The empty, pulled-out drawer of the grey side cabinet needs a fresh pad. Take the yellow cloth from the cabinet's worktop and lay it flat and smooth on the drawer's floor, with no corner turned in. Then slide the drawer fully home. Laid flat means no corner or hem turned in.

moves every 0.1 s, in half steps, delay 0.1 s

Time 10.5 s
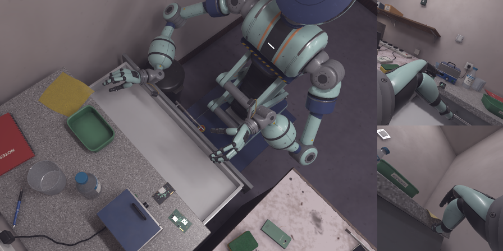C567 R445801412410525464477403491032t515514624i515579625m506543575r490540566e514800513 L548772343409542496509528596096t515512623i521394624m504394625r487393622e654813353

R501498502
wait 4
R500498503
hold
hold
hold
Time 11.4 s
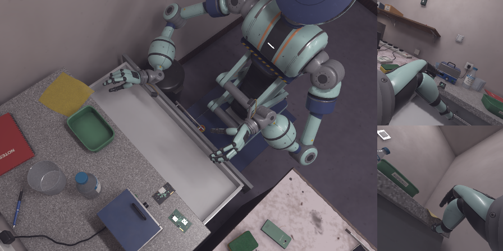C567 R444802412410524464477403491032t515514624i515579625m506543575r490540566e514800513 L548772343409542496508528596096t515512623i521394624m504394625r487393622e654813353

R488496495500502500500t500502500i500497500
R474496488500504500500t500503500i500495500
R463496482500506500500t500503500e488502449
R462496483500506500500t501500500i500499500
R463494484t500504500i500496500m500500499r500500499
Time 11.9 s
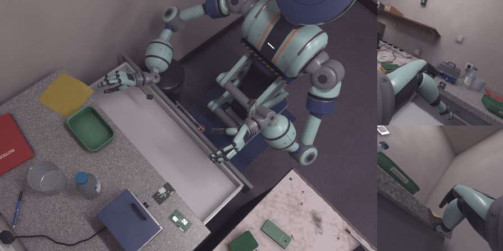C567 R438802409409524467477403491028t515517624i515575625m506543574r490540566e513800508 L548772343409542496508528596096t515512623i521394624m504394625r487393622e654813353

R467496486500504500500t500501500i500499500m500501500r501500500
R474496491i500499500m500501500r500500501
R478494493t500501500r500500501
R480494496
R483494496
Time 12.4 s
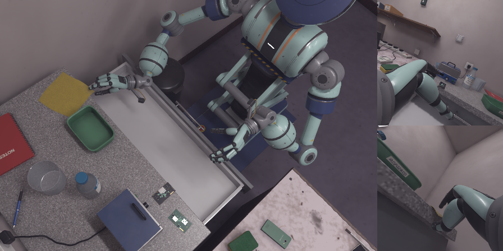C567 R430801406408524469477403492026t515518624i515574625m506544574r490540567e511800501 L548772343409542496508528596096t515512623i521394624m504394625r487393622e654813353

R490494498
hold
hold
R503498503
hold
hold
R504498502
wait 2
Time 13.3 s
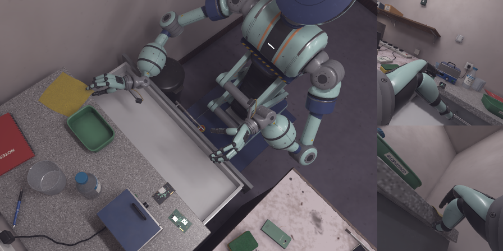C567 R428801405408524469477403492025t515519624i515574625m506544574r490540567e510799499 L548772343409542496508528596096t515512623i521394624m504394625r487393622e654813353

hold
R501494502t500503500i500497500
R501490502t500505500i500495500
Rt500505500
Rt500505500i500495500
Rt500504500i500495500
Rt500504500i500495500
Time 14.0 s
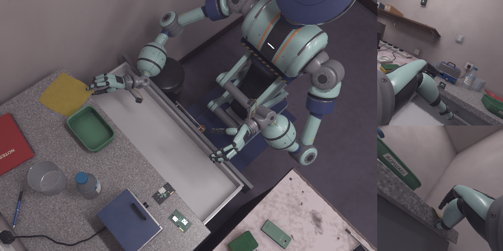C567 R428800405408524469477403492018t515524624i515570625m506544574r490540567e510799500 L548772343409542496508528596096t515512623i521394624m504394625r487393622e654813353

Rt500504500i500495500
Rt500505500i500495500m500499500
Rt500505500i500495500
Rt499504500i500494500
Rt499505500i500494500
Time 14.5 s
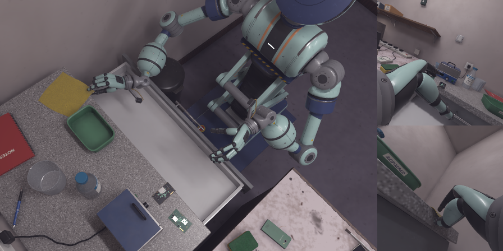C567 R428800405408524469477403492007t515531625i516562626m506543574r490540567e510799500 L548772343409542496508528596096t515512623i521394624m504394625r487393622e654813353

Rt500505500i501494500
Rt500505500i501494500
Rt500505500i501494500
Rt500505500i501494499
Rt500505500i501493498
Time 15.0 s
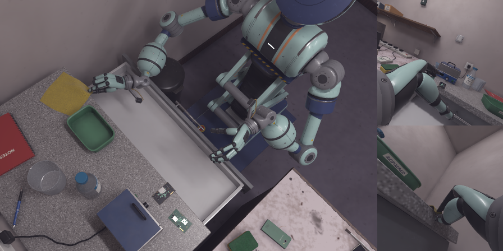C567 R428800405408524469477403492000t515537625i516554626m506543574r490540567e510799500 L548772343409542496508528596096t515512623i521394624m504394625r487393622e654813353

Rt500507499
Rt500506499i500497499
Rt501512496i501491497m500500499r500500498
R512490505502500496500t502517494i503486495m500500497r500500497
R525480510503498492500t502519493i503483493
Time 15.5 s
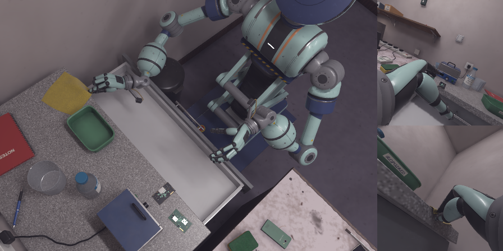C567 R428800405408525469477403492000t515538626i517551626m506543574r490540566e510799500 L548772343409542496508528596096t515512623i521394624m504394625r487393622e654813353

R533472514504498489500m500500497r500500497
R536472514505498488500m500500497r500500497
R540472513504496486500m500500497e494486518
R546476511505496485500m500500497r500500497
R559478507507496484500m500500497
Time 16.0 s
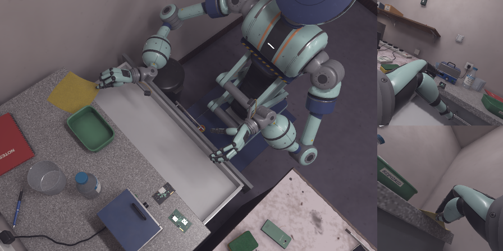C567 R437794408413536467467407487000t513539625i518550625m506543569r490540561e510797508 L548772343409542496508528596096t515512623i521394624m504394625r487393622e654813353

R574484503509494479500m500500497r500501497
R584484499509494477500m500500497r500501497
R587486497510494475500m500500497e495494497
R588486495510494475500m500501498r500501498e491494487
R590488491512494474500
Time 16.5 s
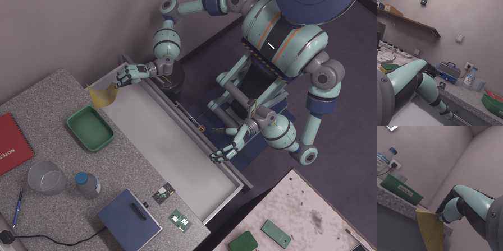C567 R458791407423555467450416478000t512540625i518549625m506543564r490541557e510794513 L548772343409542496508528596096t515512623i521394624m504394625r487393622e654813353

R582496485510492475500m500501499r500501499
R574500479509490479500m500501499r500501499
R564506474507490486500
R562510468507490489500e501514455
R554512464507490489500
